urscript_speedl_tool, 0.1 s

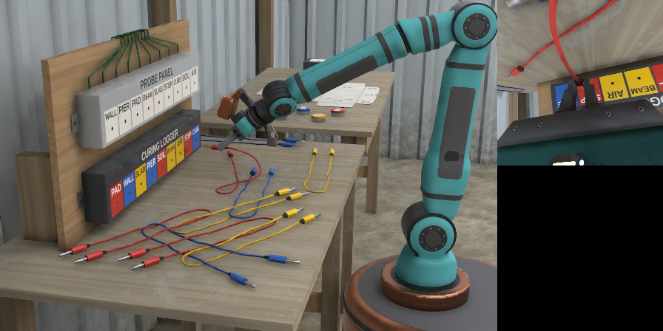R -80 559 1989, -72 65 22, -29 0 -96, 15. Camera 637, 0 30 95, 100 1 0

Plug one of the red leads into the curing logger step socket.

speedl(in_tool([-0.015, 0.004, 0.017, 0.00, 0.00, 0.00]), a=5)
rq_move(239)
